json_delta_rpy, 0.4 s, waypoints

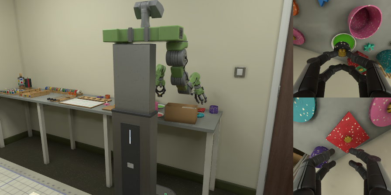R 688 -257 87, 28 -25 -93, 65 76 0, 35, tips 18 -25 146, 18 25 147, -18 25 147, -18 -25 147. L 565 117 161, 34 16 -93, -44 90 -1, 18, tips 18 17 146, 18 -18 146, -18 -5 142, -18 5 141. Base. Camera -1163 -613 544, 87 44 -22, 45 -89 0

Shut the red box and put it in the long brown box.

{"right": {"position": {"x": 0.5, "y": -0.5, "z": -0.6}, "thumb": {"thumb_x": 0.0, "thumb_y": -0.1, "thumb_z": 0.0}, "index": {"index_x": 0.0, "index_y": 0.1, "index_z": 0.0}, "middle": {"middle_x": 0.0, "middle_y": -0.4, "middle_z": -0.1}, "ring": {"ring_x": 0.0, "ring_y": -0.1, "ring_z": 0.0}}, "left": {"position": {"x": -7.3, "y": 7.0, "z": -1.2}, "rotation": {"roll": 0.4, "pitch": 0.6, "yaw": 0.2}, "grip": 0.03, "thumb": {"thumb_x": 0.0, "thumb_y": -25.3, "thumb_z": -12.1}, "index": {"index_x": 0.0, "index_y": 37.1, "index_z": -20.0}, "middle": {"middle_x": 0.0, "middle_y": 21.9, "middle_z": -12.7}, "ring": {"ring_x": 0.0, "ring_y": -21.0, "ring_z": -12.7}}, "base": {"forward": 0.1, "left": 0.0, "turn_left": 0.0}}
